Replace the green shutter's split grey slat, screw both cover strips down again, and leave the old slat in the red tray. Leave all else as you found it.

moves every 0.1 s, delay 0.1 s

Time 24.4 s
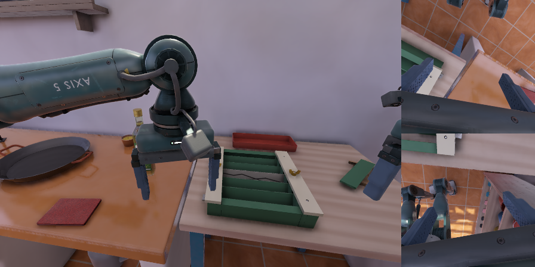C527 R586554303500600499598500519110e627514242 L490557306500600500402500482110e418516288 E490526

hold
E492510
E472534
E450562
E436578
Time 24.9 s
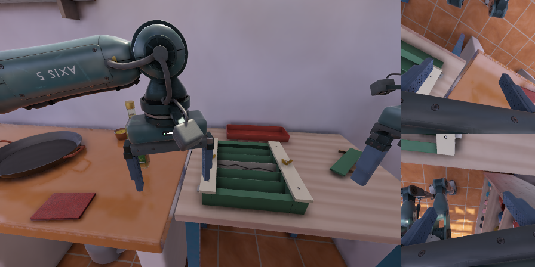C532 R581552309500600499597500525110e625512250 L485555306500600500403500476110e415514284 E486531

E441572
E461548
hold
hold
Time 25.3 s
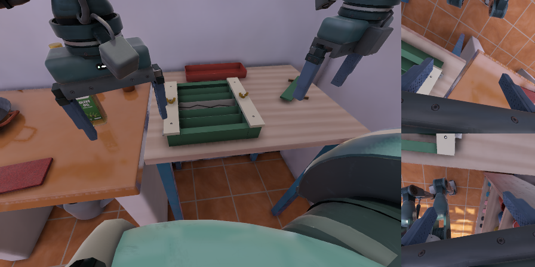C548 R560546328500600499589500546110e617506281 L467549304500600500411500454110e404508266 E473547

hold
hold
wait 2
R490503498500493500460 L494503500500493500460
R477507495500485500460 L488506500500485500460
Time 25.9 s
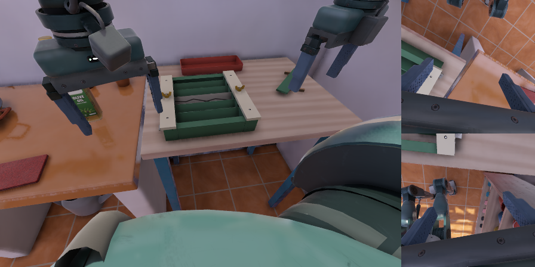C549 R559546329500600499588500547110e616505282 L466549304500600500411500454110e403508265 E472548

R463511493500477500460 L480509500500477500460
R455514492500471500460 L475511499500471500460
R451515491500469500460 L473512499500469500460
R450514490500468501462 L473512499500468500463
